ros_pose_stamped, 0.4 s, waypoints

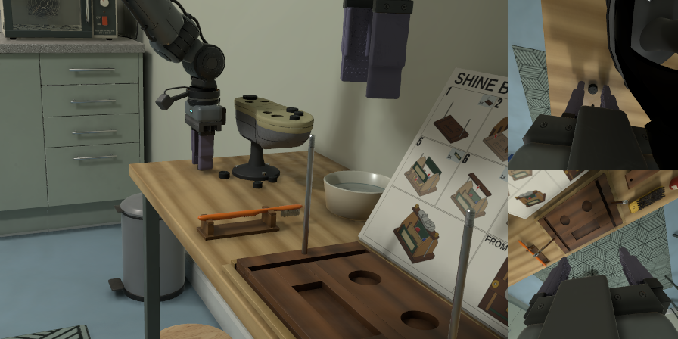R 299 -179 292, 0 0 -100, 0 -100 0, 94. L 145 480 19, 0 0 -100, 32 -95 0, 33. Base. Camera 137 -757 367, 9 96 -28, 100 -8 4
right_pose: {position: {x: 0.2991, y: -0.1792, z: 0.2916}, orientation: {x: 1.000, y: 0.000, z: 0.000, w: 0.000}}
right_gripper: {position: 0.0940}
left_pose: {position: {x: 0.1453, y: 0.4799, z: 0.0194}, orientation: {x: 0.987, y: 0.161, z: 0.001, w: 0.000}}
left_gripper: {position: 0.0329}
base: {forward: 0.0000, left: 0.0000, turn_left: 0.000}

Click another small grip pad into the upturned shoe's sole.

right_pose: {position: {x: 0.2988, y: -0.1790, z: 0.2912}, orientation: {x: 1.000, y: 0.000, z: 0.000, w: 0.000}}
left_pose: {position: {x: 0.1451, y: 0.4798, z: 0.0191}, orientation: {x: 0.987, y: 0.161, z: 0.000, w: 0.000}}
left_gripper: {position: 0.0029}
base: {forward: 0.0001, left: 0.0001, turn_left: 0.000}
